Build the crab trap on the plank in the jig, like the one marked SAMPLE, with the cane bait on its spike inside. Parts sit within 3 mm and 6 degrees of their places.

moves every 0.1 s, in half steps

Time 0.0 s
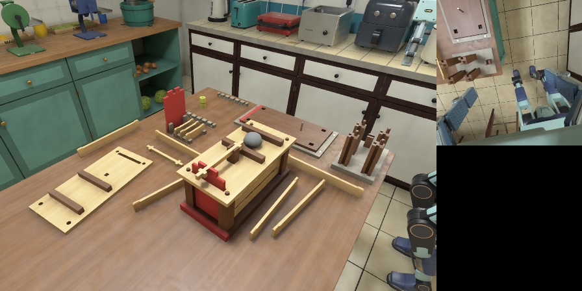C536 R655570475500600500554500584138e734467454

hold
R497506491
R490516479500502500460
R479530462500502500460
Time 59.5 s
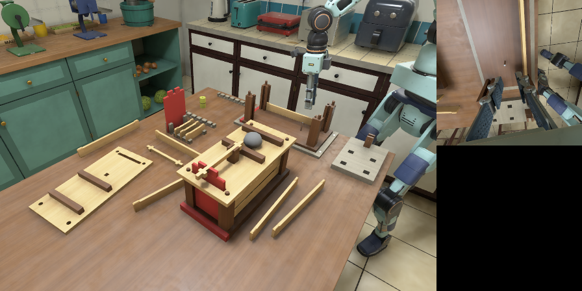C536 R584610477508600495549501587030e648489483

R484438415504468507500
R486452411504462510500
R483472405504456513500
R483494402504452516500
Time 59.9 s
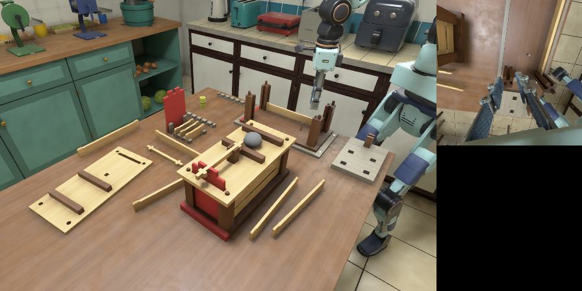C536 R580602457500600500521500598030e654488477

R483508402501450516500
R484516404500450517500
R483532405498452516500
R483546402497452517500
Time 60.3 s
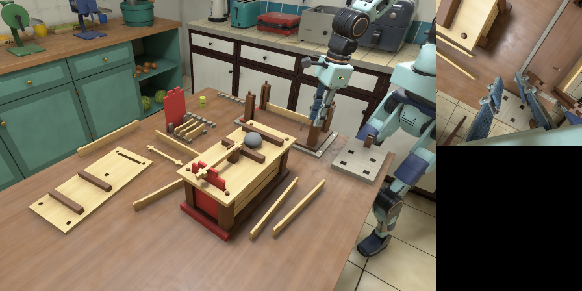C536 R576607436489599498483500599030e654492469

R483552405496454515500
R484552409494456514500
R484554406493458513500
R484554406493460513500
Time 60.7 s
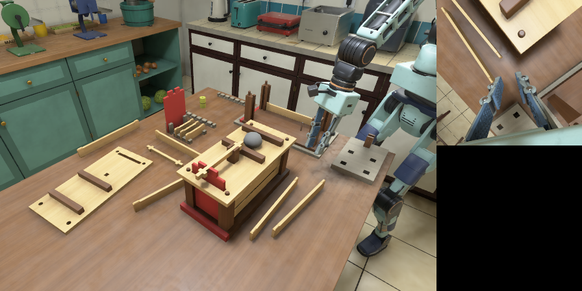C536 R573617418482598491455500589030e649501462

R484552409491464511500
R486548414491468508500
R487542426493474507500
R489534443494482506500
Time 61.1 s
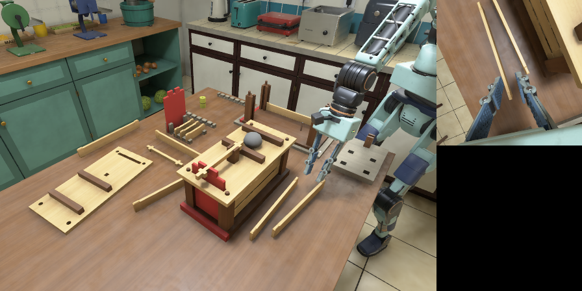C536 R570628397479596481433500575030e643512457

R492524460496488504500
R493516473496494504500
R496508484497498503500
R500502494
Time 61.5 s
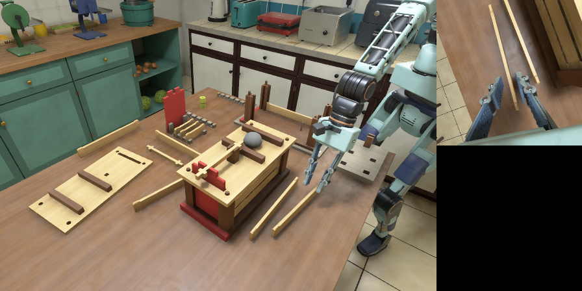C536 R568631392478595479430500572030e642518454

hold
hold
hold
hold
R500514500
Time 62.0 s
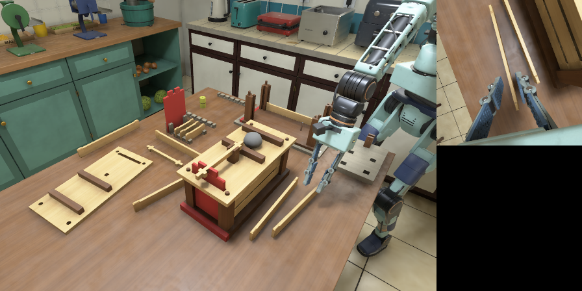C536 R568631392477595478430500572030e642518454

R501528499499498499500
R501540499
R500540500
R500532500
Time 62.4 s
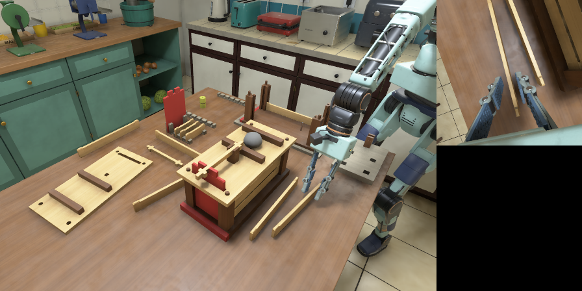C536 R569640392478595478430501571030e640522454

R499524501
R499512501
hold
hold
